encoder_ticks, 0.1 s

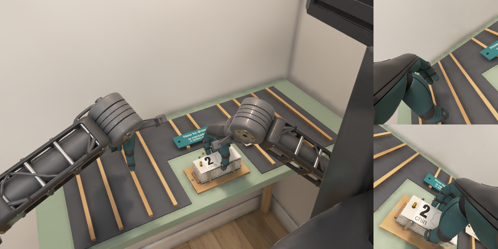R joints 31 13 -42 114 9 -96 40, 512 -27 878, 1 3 -100, 99 12 1, 49, tips 15 15 125, 24 79 126, 6 78 126, -10 41 63. L joints 69 55 -69 121 45 -85 69, 535 198 947, 2 0 -100, -99 -12 -2, 61, tips 15 -8 124, 24 -84 125, 7 -85 125, -10 -40 66. Torso joints 364. Base. Camera -22 193 1469, 75 -20 -63, -31 -95 -6
2400,2201,1571,3339,2155,960,2506,49,15,15,125,24,79,126,6,78,126,-10,41,63,2832,2672,1257,3422,2564,1085,2835,61,15,-8,124,24,-84,125,7,-85,125,-10,-40,66,364,0,0,2048

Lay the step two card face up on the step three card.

2419,2208,1600,3348,2183,938,2485,61,15,8,125,24,86,126,6,85,126,-10,41,64,2832,2671,1257,3422,2563,1084,2836,61,15,-8,124,24,-84,125,7,-85,126,-10,-40,66,364,0,0,2048
